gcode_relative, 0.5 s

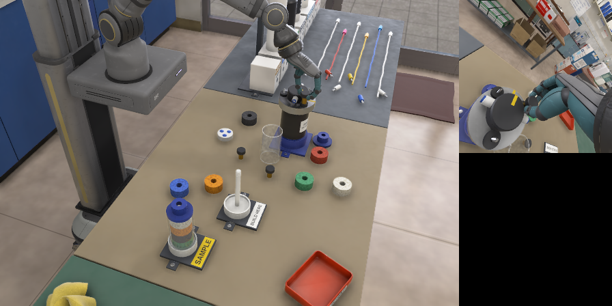R 629 -27 201, -2 -1 -100, 97 -23 -1, 17, tips 13 25 104, 18 56 105, 3 55 105. Base. Camera 777 -1001 830, -26 70 -66, 93 36 1

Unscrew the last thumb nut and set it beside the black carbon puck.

G91 G1 X-0.5 Y-0.9 Z1.3 A0.4 B-0.3 C50.6 S2.7
M100 (middle) 0.0 -0.7 -1.0
